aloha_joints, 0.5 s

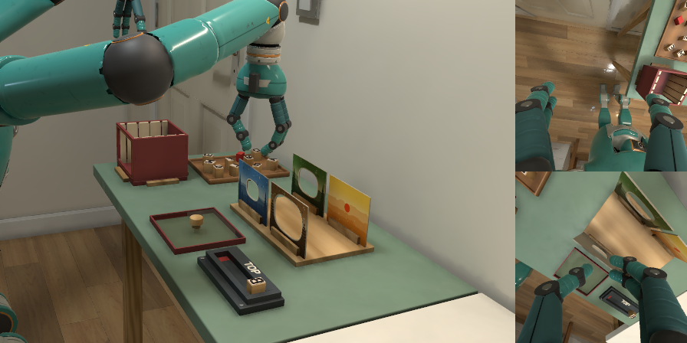R joints 119 94 -71 93 105 -102 80, 510 -402 948, -1 0 -100, 62 -79 0, 22, tips 0 -20 145, 12 20 147, -12 19 146. L joints 138 64 -63 91 -66 115 -24, 484 151 1070, 0 0 -100, 0 -100 0, 126, tips 0 75 145, 12 -74 147, -12 -74 147. Torso joints 330. Base. Camera -52 -1267 1254, 52 79 -33, 85 -53 6
[2.405, 1.109, -1.104, 1.589, -1.147, 2.010, -0.413, 1.00, 0.000, 0.075, 0.145, 0.012, -0.074, 0.147, -0.012, -0.074, 0.147, 2.076, 1.649, -1.232, 1.619, 1.826, -1.789, 1.396, 0.18, 0.000, -0.020, 0.145, 0.012, 0.020, 0.147, -0.012, 0.019, 0.146, 0.330, 0.000, 0.000, 0.000]

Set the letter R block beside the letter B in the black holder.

[2.407, 1.109, -1.103, 1.588, -1.147, 2.011, -0.412, 1.00, 0.000, 0.075, 0.145, 0.012, -0.074, 0.147, -0.012, -0.074, 0.147, 2.132, 1.267, -1.251, 1.433, 1.765, -1.767, 1.794, 0.18, 0.000, -0.020, 0.145, 0.012, 0.019, 0.147, -0.012, 0.019, 0.146, 0.330, 0.000, 0.000, 0.000]
